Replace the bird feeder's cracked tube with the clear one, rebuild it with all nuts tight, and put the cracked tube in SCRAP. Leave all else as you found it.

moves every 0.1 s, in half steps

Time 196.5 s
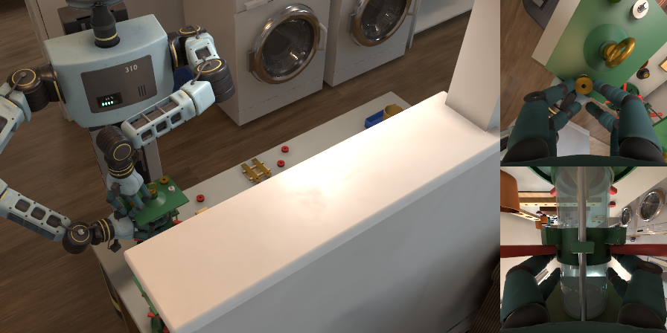C545 R431796498579527555443500582070t518458631i519544631m481540631r481461631e326741491 L419773487500600500590500457019t519518631i519482631m481490628r481510628e475714540

Ri502483499m502485499r502514499 L482500517500648500500i501517494m500508497r500492497
Ri502483499m502485498r502513499 L486500522498648502500t500491497i501514495m500503499r500497499
Ri502483499m502485498r502513499 L489500524500648502500t500494498i501511497m500498501r500502501
Ri502483499m502485498r502513499 L495500526500648500500t500495499i501508498m500495502r500505502
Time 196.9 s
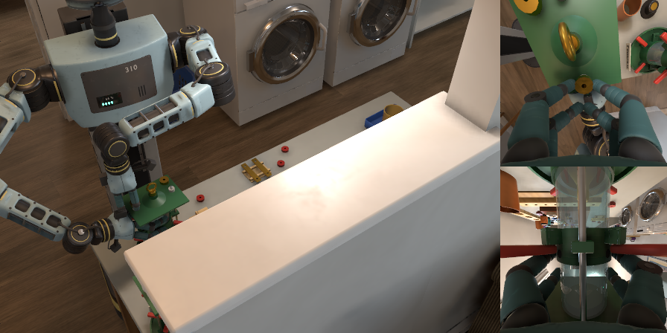C545 R431796498579527555443500582070t518458631i519544631m481539631r481461631e326741491 L417773490499600500525500403019t519518631i519483631m481492628r481508628e475716539

Ri502483499m502485499r502514499 L499500526500648500500t500496499i501506498m500494502r500506502
Ri502483499m502485499r502514499 L503500525498634500500t500497499i501504499m500497501r500503501
Ri502483499m502485499r502514499 L505500517500588500500t500499499i500501499m500502499r500498499
Ri502483499m502485499r502513499 L502500509500528500500t500501500i500499500m500502499r500498499
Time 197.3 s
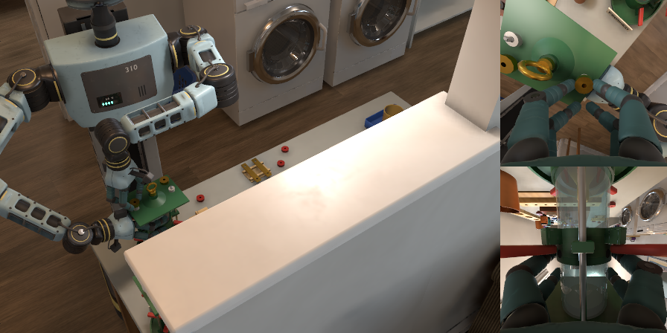C545 R431796498579527555443500582070t518458631i519544631m481540631r481461631e326741491 L417773493500600500458500409021t519519631i519482631m481490629r481510629e478717540

Ri502483499m502485499r502513499 L499500496500454500500t500503500i500497500m500500499r500500499
Ri502483499m502485499r502513499 L496500487500400500500t500506500i500494500m500492500r500508500
Ri502483499m502485498r502514499 L499500482500368500500t500507500i500494500m500489502r500511502
Ri502483499m502485498r502514499 L504498478500356502500t500503500i500496500m500489502r500511502
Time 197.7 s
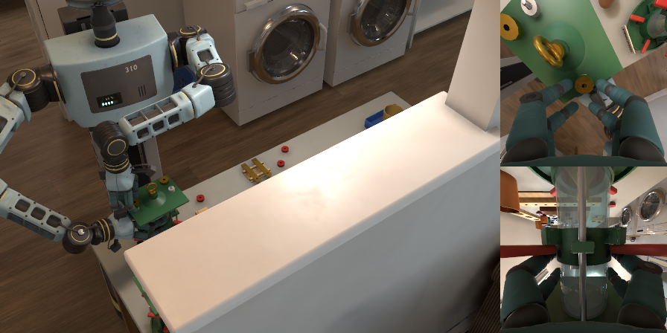C545 R431796498579527555443500582070t518458631i519544631m481540631r481461631e326741491 L416773491500600500511500401033t519525631i519476631m481483629r481517629e476717540

Ri502483499m502485499r502514499 L510498480500352502500i500499500m500492502r500508502
Ri502483499m502485499r502514499 L514498482500352500500t500498500e492486500
Ri502483499m502485499r502514499 L517500487500352500500m500497501r500503501e495480503
Ri502483499m502485499r502513499 L520500490500352500500e499482504
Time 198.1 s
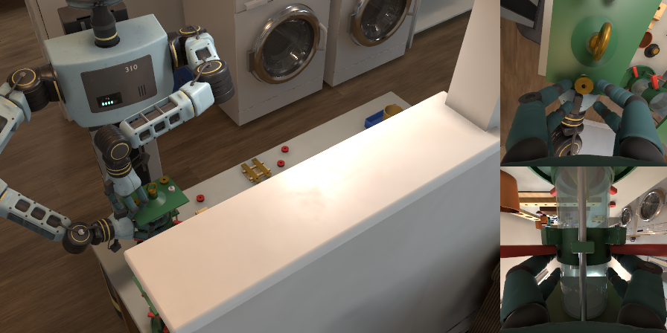C545 R431796498579527555443500582070t518458631i519544631m481540631r481461631e326741491 L419773487500600500584500445032t519524631i519476631m481477631r481523631e475714540

Ri502483499m502485499r502513499 L523498494500352500500
Ri502483499m502485498r502514499 L523498498500368500500t500495500i500506500m500504500r500496500
Ri502483499m502485498r502514499 L516498503500412500500
Ri502483499m502485498r502514499 Lt500495500i500506500m500505500r500495500
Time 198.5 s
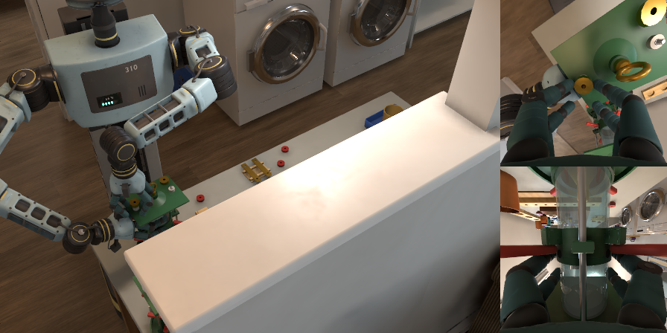C545 R431796498579527555443500582070t518458631i519544631m481539631r481461631e326741491 L422773487500600500599500511024t519520631i519480632m481480631r481520631e476712541

Ri502483499m502485499r502513499 Lt500499500i500503499m500501500r500499500
Ri502483499m502485499r502513499 L500500502500512500500t500493498i500512496m500510497r500490497
Ri502483499m502485499r502514499 L491500502500558500500t500487495i500520492m500518493r500482493
Ri502483499m502485499r502514499 L485500505500604500500t500484493i500524489m500521490r500479490
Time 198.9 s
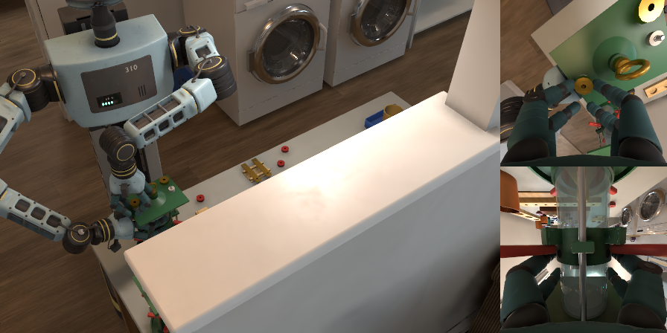C545 R431796498579527555443500582070t518458631i519544631m481540631r481461631e326741491 L421774487500600500600500496020t519518631i519482631m481492627r481508627e476712540

Ri502483499m502485499r502514499 L480498508500634500500m500515493r500485493
Ri502483499m502485499r502513499 L479498512500644500500t499484494i500524489
Ri502483499m502485498r502513499 L481498517500646500500
Ri502483499m502485498r502513499 L484498521498648500500m500509496r500491496
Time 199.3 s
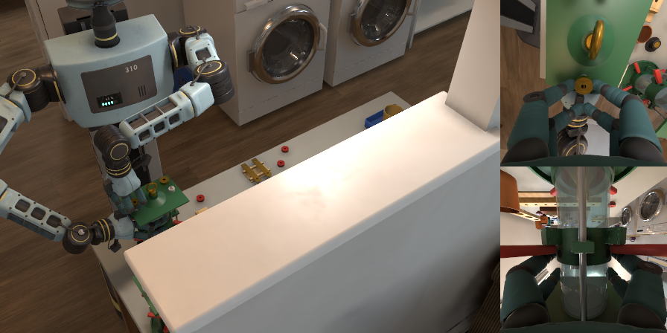C545 R431796498579527555443500582070t518458631i519544631m481540631r481461631e326741491 L418774488500600500563500423019t519518630i519482631m481494626r481506626e475714540

Ri502483499m502485498r502514499 L489498524500648500500
Rt500511500i502483499m502485499r502514499 L495498527500648500500
Ri502483499m502485499r502514499 L499498526500646500500t500486495i500523490m500508497r500492497
Ri502483499m502485499r502513499 L503498525500632500500t500490497i500515495m500505498r500495498
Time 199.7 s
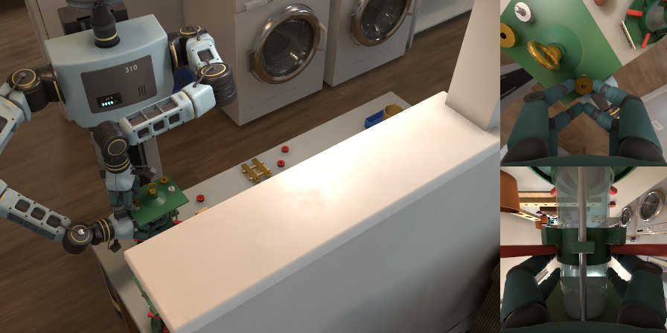C545 R431796498579527555443500582070t519458631i519544631m481540631r481461631e326741491 L417774492500600500482500402019t519518630i519482631m481494627r481506627e477716540

Ri502483499m502485499r502514499 L505498517500588500500t500498499i500504499m500501499r500499499
Ri502483499m502485499r502514499 L502498509500530500500t500501500i500498500m500499500r500501500
Ri502483499m502485499r502514499 L498498498500456500500t500503500i500496500m500497500r500503500
Ri502483499m502485498r502514499 L496498487500400500500t500504500i500495500m500495500r500505500
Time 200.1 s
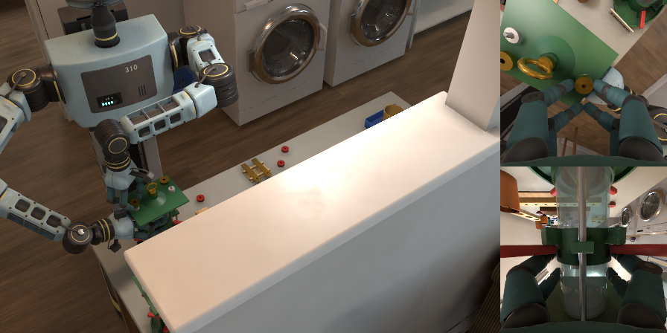C545 R431796498579527555443500582070t519458631i519544631m481540631r481461631e326741491 L417773493500600500471500404025t519521631i519479631m481492627r481508627e478717540

Ri502483499m502485498r502514499 L499500482500366500500m500496500r500504500
Ri502483499m502485498r502514499 L504500478500354500500i500498500
Ri502483499m502485499r502514499 L510500480500352500500m500492502r500508502
Ri502483499m502485499r502514499 L514498482500352500500m500490503r500510503
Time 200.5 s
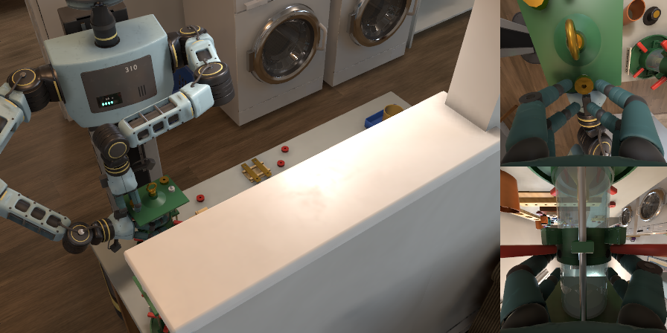C545 R431796498579527555443500582070t519458631i519544631m481539631r481461632e326741491 L417774489500600500553500415030t519523631i519477631m481486628r481514628e475716539

Ri502483499m502485499r502514499 L517498485500352500500m500490504r500510504
Ri502483499m502485499r502514499 L520498490500354500500t500501501i500499500m500493503r500507503
Ri502483499m502485499r502514499 L523498494500354500500r500505502
Ri502483499m502485498r502514498 L522500500500368500500t500496501i500505500m500504501r500496501
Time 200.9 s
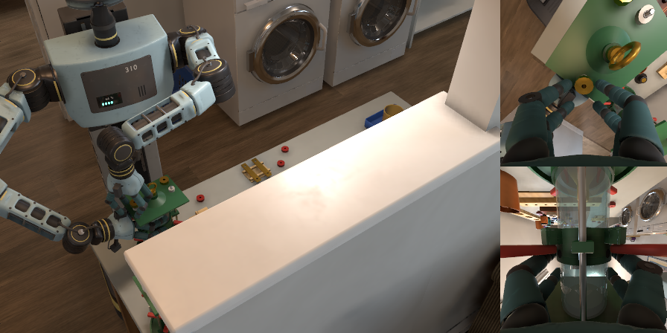C545 R431796498579527555443500582070t519458631i519544631m481540631r481461632e326741491 L420774486500600500599500485032t519524631i519476631m481478631r481523631e475714540

Ri502483499m502485498r502514498 L516498503498410500500t500494500r500495500
Ri502483499m502485498r502514498 Lt500494500i500505500
Ri502483499m502485499r502513499 Lt500496499i500504499m500504499r500496499
Ri502483499m502485499r502513499 L498500502500514500500i500503500m500501500r500499500
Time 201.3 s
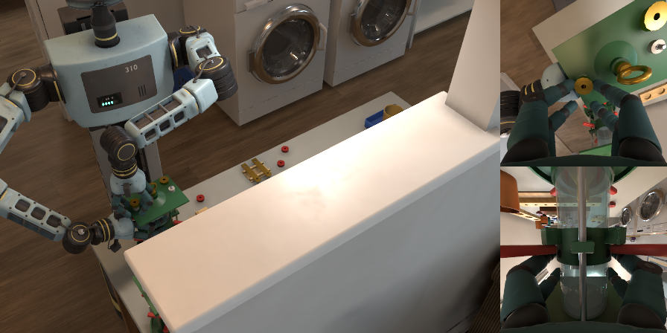C545 R431796498579527555443500582070t519458631i519544631m481539631r481461631e326741491 L422774487500600500599500513021t519519632i519481631m481483631r481517631e476712541

Ri502483499m502485499r502513499 L491500502500560500500
Ri502483499m502485499r502514499 L483500505500604500500i500503500
Ri502483499m502485498r502514499 L480498508500634500500
Ri502483499m502485498r502514499 L479498512500644500500t500497499i500504499
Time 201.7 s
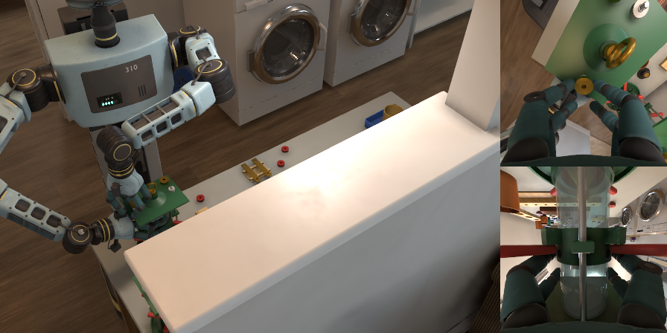C545 R431796498579527555443500582070t519458631i519544631m481539631r481461631e326741491 L419774487500600500590500456021t519519631i519481632m481483631r481517631e475714540

Ri502483499m502485498r502514499 L482498517500646500500
Ri502483499m502485499r502514499 L486500522500646500500
Ri502483499m502485499r502514499 L489500524500646500500t500496499i500504499
Ri502483499m502485499r502514499 L493500525500648500500
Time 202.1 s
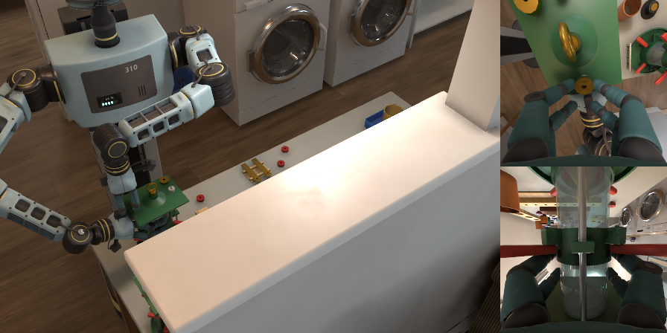C545 R431796498579527555443500582070t519458631i519544631m481540631r481461631e326741491 L417774490500600500525500403021t519519631i519482632m481483631r481517631e475716539

Ri502483499m502485499r502514499 L499498526500648500500i500505499
Ri502483499m502485498r502514499 L503500525500634500500t499495500
Ri502483499m502485498r502514499 L505498517500590502500t499495499i500505498
Ri502483499m502485498r502514499 Li500505498
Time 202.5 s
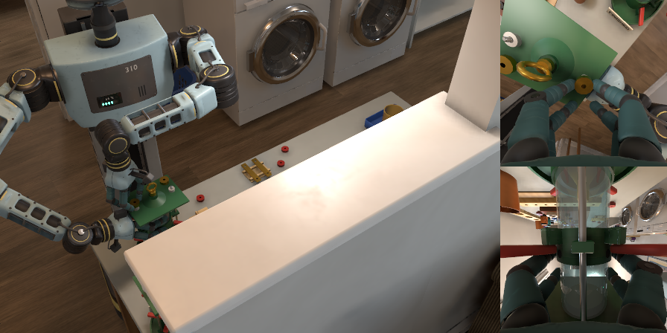C545 R431796498579527555443500582070t519458631i519544631m481539631r481461631e326741491 L417774493500600500457500410020t518518632i519482632m481483631r481517631e478718540

Ri502483499m502485499r502514499
Ri502483499m502485499r502514499 L499500504t500495498i500506498
Ri502483499m502485499r502514499
Ri502483499m502485499r502514499 Lt500497499i500504498m500498500r500502500
Ri502483499m502485498r502514498 Lt500503499i500499498m500493500r500507500
Ri502483499m502485498r502514499 L499498504500498500500t500504499i500498498
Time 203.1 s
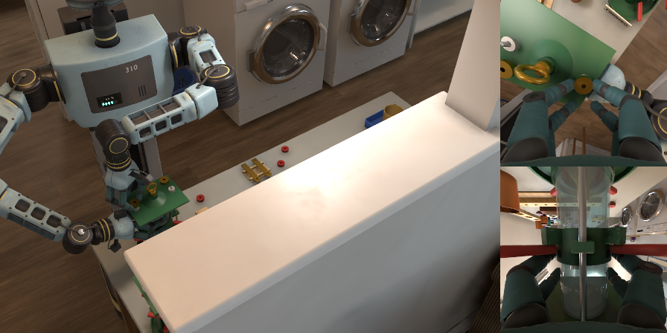C545 R431796498579527555443500582070t519458631i519544631m481540631r481461631e326741491 L417774493499600500455500411021t519519631i519481631m481481631r481519631e478718540

Ri502483499m502485498r502514499 L498498500500464500500t500505499i500497499
Ri502483499m502485499r502513499 L498498491500418500500i500497500
Ri502483499m502485499r502514499 L499500484500378500500t500503501i500497501
Ri502483499m502485499r502514499 L502498480500360500500i500497501e482484497
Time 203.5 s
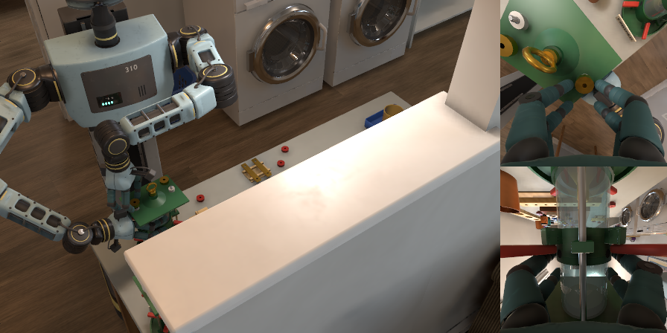C545 R431796498579527555443500582070t519458631i519544631m481540631r481461631e326741491 L416774492499600500490500400029t519523630i519478630m481476631r481524631e477717540

Ri502483499m502485498r502514498 L506498479500354500500
Ri502483499m502485498r502514498 L512498482500352500500
Ri502483499m502485498r502514498 L515500485500352500500
Ri502483499m502485499r502513499 L521498488500352500500
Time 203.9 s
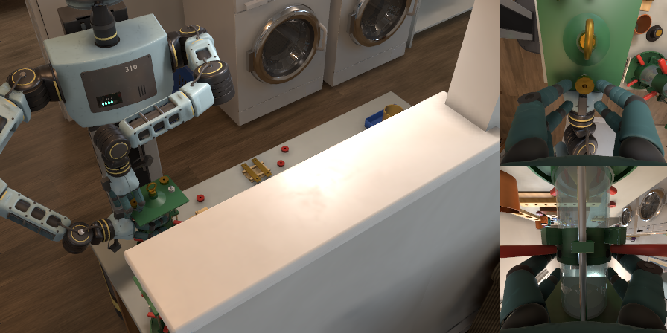C545 R431796498579527555443500582070t519458631i519544631m481539631r481461631e326741491 L418774488499600500570500428032t519525631i519476631m481476631r481524631e475715540

Ri502483499m502485499r502514499 L522498492500352500500
Ri502483499m502485499r502514499 L523498496500354500500t500497500i500502501m500503500r500497500
Ri502483499m502485499r502514499 L518498499500388500500t500494500i500504501m500506500r500495500
Ri502483499m502485499r502514499 L512500502500436500500i500505500r500495500
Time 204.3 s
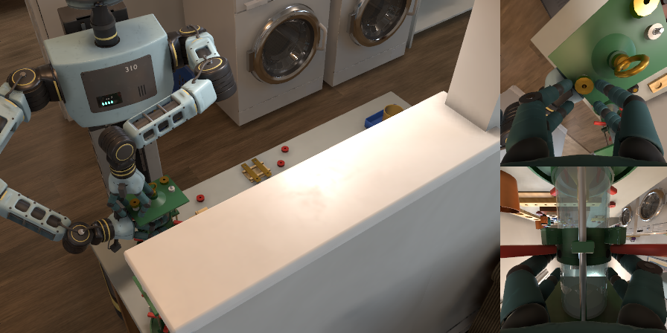C545 R431796498579527555443500582070t519458631i519544631m481539631r481461631e326741491 L421774487500600500600500503028t519522631i519477631m481478631r481522631e476712540

Ri502483499m502485498r502514499 Lt500495500i500506500m500505500r500495500
Ri502483499m502485498r502514499 L501500504500496500500t500497498i500506498m500505498r500495498
Ri502483499m502485498r502514499 L495498503500534500500t500492497i500512496m500511496r500489496
Ri503483499m503485499r503514499 L487498504500582500500t500490496i500516494m500515494r500485494
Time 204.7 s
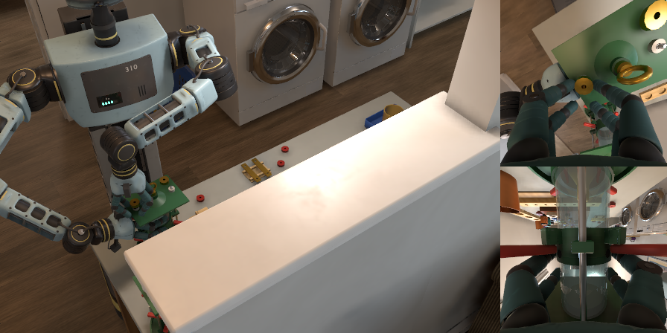C545 R431796498579527555443500582070t519458631i519544631m481539631r481461631e326741491 L422774487500600500600500509022t519519631i519481631m481485630r481516630e476712540

Ri503483499m503485499r503514499 L480498506500622500500t500489496i500516493m500513494
Ri503483499m503485499r503514499 L477498512500642500500t500487495i500520492m500511495r500489495
Ri503483499m503485498r503514498 L481498517500646500500t500485495i500521491m500509496r500491496
Ri503483499m503485498r503514499 L484498519500648500500t500484494i500522490m500510495r500490495
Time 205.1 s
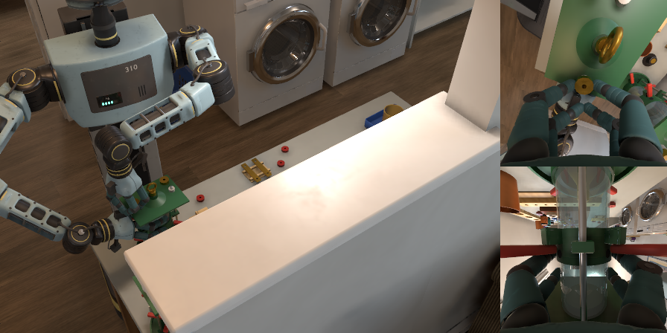C545 R431796498579527555443500582070t519458631i519544631m481540631r481461631e326741491 L418774488500600500578500438019t519518630i519483631m481494626r481506626e475715540

Ri503483499m503485498r503514499 L488498522500646500500t500485495i500521491m500509496r500491496
Ri503483499m503485499r503514499 L491498525498648500500t500486495i500520491m500508496r500492496
Ri503483499m503485499r503514499 L495498527500646500500t500487495i500519492m500507497r500493497
Ri503483499m503485499r503514499 L501498527500646500500t500489497i500516494m500505498r500495498
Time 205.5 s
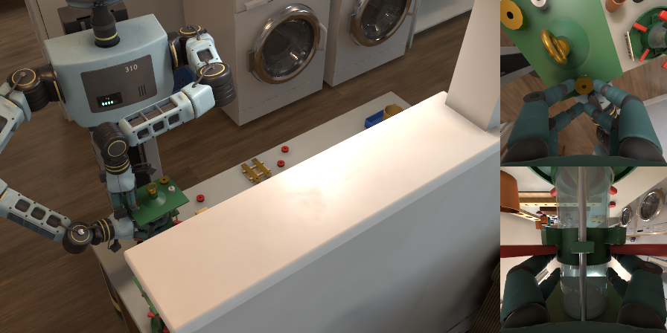C545 R431796498579527555443500582070t519458631i519544631m481540631r481461631e326741491 L417774491500600500503500400019t519518630i519483631m481495627r481506626e476716540

Ri503483499m503485498r503514498 L504498521500612500500t500495499i500508498m500502499r500498499
Ri503483499m503485498r503514498 Lt500501500i500499500m500499500r500501500
Ri503483499m503485498r503514498 L500498502500490500500t500502500i500498500m500498500r500502500
Ri503483499m503485499r503514499 L496500491500424500500t500504499i500496499m500496500r500504500
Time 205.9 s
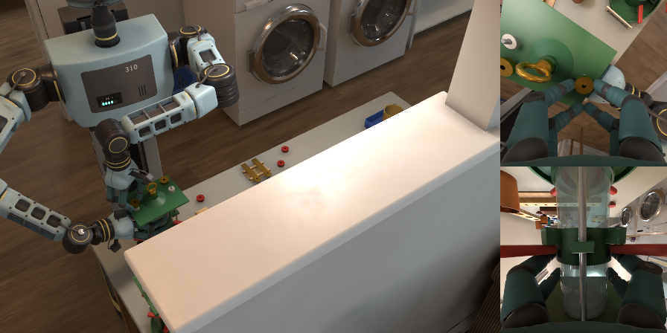C545 R431796498579527555443500582070t519458631i519544631m481539631r481461631e326741491 L417774493500600500459500409023t519520631i519481631m481493627r481508627e478717540

Ri503483499m503485499r503514499 L497500483500380500500t500505500i500495500m500489502r500510502
Ri503483499m503485499r503514499 L502500480500360500500t500504500i500496500m500487503r500512503
Ri503483499m503485499r503514499 L508498481500354502500t500501500m500488503r500511503
Ri503483499m503485498r503514499 L512498482500352502500m500492502r500508502
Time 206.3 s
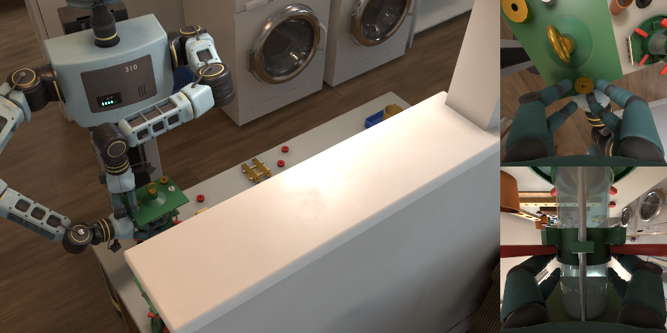C545 R431796498579527555443500582070t519458631i519544631m481539631r481461631e326741491 L417774490500600500533500405031t519524631i519477631m481482629r481518629e475716539

Ri503483499m503485498r503514499 L515498485500352500500m500495501
Ri503483499m503485498r503514499 L519498487500352500500m500497501r500503501
Ri503483499m503485499r503514499 L522498492500352500500r500502501
Ri503483499m503485499r503514499 L525498497500354500500t500499501i500502501m500501501r500499501e509482508
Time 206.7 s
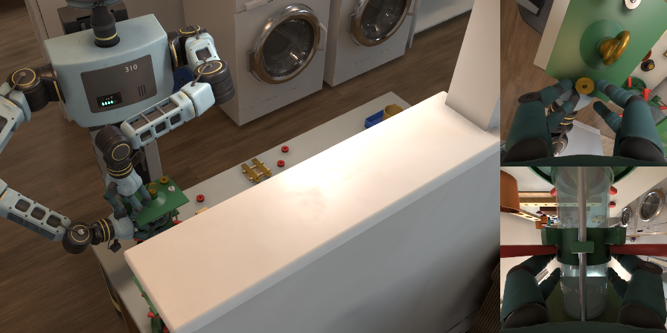C545 R431796498579527555443500582070t519458631i519544631m481539631r481461631e326741491 L419774487500600500593500464031t519524631i519476631m481477631r481523631e475714540

Ri503483499m503485499r503514499 L520500502500388500500t500496500i500505500m500504500r500496500
Ri503483499m503485498r503514498 L512498502500436500500t500496500m500505500r500495500
Ri503483499m503485498r503514498 Lt500495500i500505500m500505500r500495500
Ri503483499m503485498r503514498 L502498502500496502500t500499500i500503499m500503499r500497499
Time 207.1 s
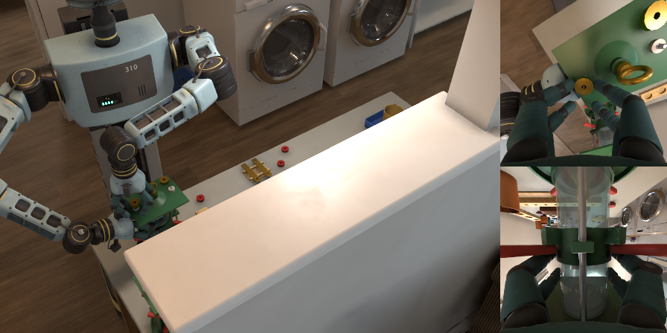C545 R431796498579527555443500582070t519458631i519544631m481539631r481461631e326741491 L422774487500600500599500513024t519520631i519480631m481481631r481519631e476712541

Ri503483499m503485499r503514499 L495500503500534500500t500493498i500512496m500511496r500489496
Ri503483499m503485499r503514499 L487500504500582500500t500487495i500521491m500519492r500481492
Ri503483499m503485499r503514499 L480500506500622500500t500485494i500524490m500520491r500480491
Ri503483499m503485499r503514499 L480498510500642500500t500484494i500524490m500516493r500484493
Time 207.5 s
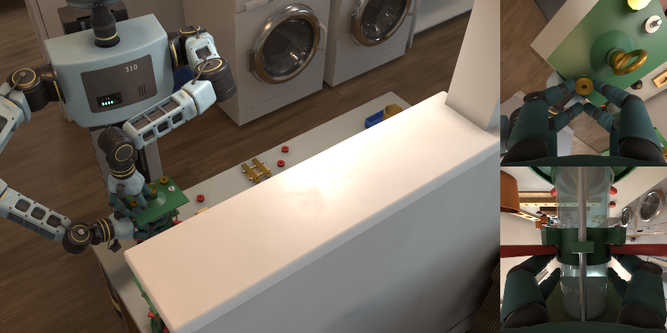C545 R431796498579527555443500582070t519458631i519544631m481540631r481461631e326741491 L420774487500600500597500476019t519518630i519483630m481494626r481506626e475714540

Ri503483499m503485498r503514499 L481498515498646500500m500511495r500489495
Ri503483499m503485498r503514499 L482498519498648500500
Ri503483499m503485498r503514499 L488498522500646500500t499486495i500522491m500509496r500491496
Ri503483499m503485499r503514499 L491498525500648500500t499487496i500520492m500507497r500493497
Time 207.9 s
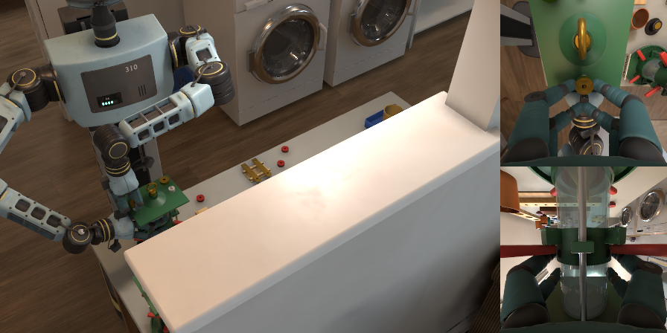C545 R431796498579527555443500582070t519458631i519544631m481539631r481461631e326741491 L417774489500600500545500411018t519518630i519483631m481494627r481506627e475716539

Ri503483499m503485499r503514499 L497500526500648500500t499488496i500518492m500506497r500494497
Ri503483499m503485499r503514499 L501500527500646500500t500490497i500516494m500505498r500495498
Ri503483499m503485498r503514498 L502500521500612500500t500495499i500507498m500502499r500498499
Ri503483499m503485498r503514498 Lt500501500i500499500m500499500r500501500
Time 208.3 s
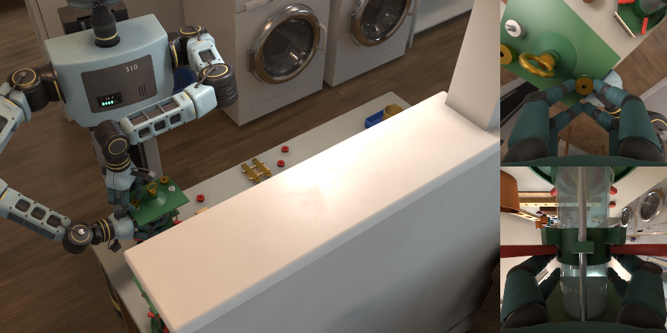C545 R431796498579527555443500582070t519458631i519544631m481540631r481461631e326741491 L417774493500600500465500406019t519519631i519483631m481494627r481506627e478717540

Ri503483499m503485498r503514498 L498498502500490500500t500502500i500498500m500498500r500502500
Ri503483499m503485499r503514499 L498500491500424500500t500505500i500496500m500496500r500504500
Ri503483499m503485499r503514499 L497500483500380500500t500506500i500494500m500489502r500511502
Ri503483499m503485499r503514499 L502500480500360500500m500487503r500513503
